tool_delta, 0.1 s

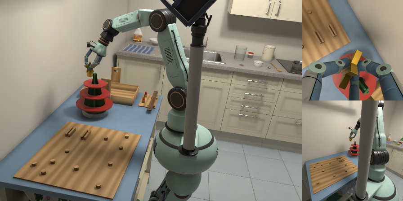R -296 526 1522, -43 88 -21, -37 4 93, 6, tips 0 -14 145, 6 7 142, -5 7 143. Base. Camera 869, 4 42 91, 100 -10 0

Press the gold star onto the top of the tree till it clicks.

R486545476492500515523t500529480i473480473m527479472 B500500500
